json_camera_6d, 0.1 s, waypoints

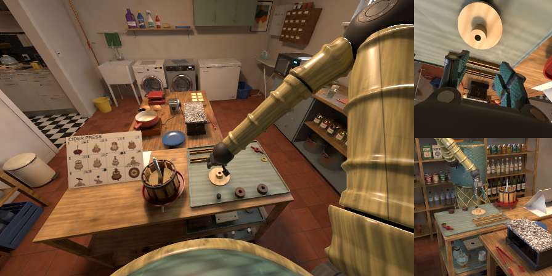R 48 137 754, -7 35 93, -99 8 -11, 64. Base. Head -8 40. Camera 739, 0 -77 -64
{"arm": {"position": [0.048, 0.137, 0.754], "rotation": [0.113, 0.934, -0.339, -0.991, 0.082, -0.105], "gripper": 0.064}, "base": [0.000, 0.000, 0.000], "head": [-0.139, 0.698]}

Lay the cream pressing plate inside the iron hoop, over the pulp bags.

{"arm": {"position": [0.073, 0.168, 0.791], "rotation": [0.121, 0.952, -0.282, -0.989, 0.092, -0.113], "gripper": 0.064}, "base": [0.000, 0.000, -0.001], "head": [-0.137, 0.698]}
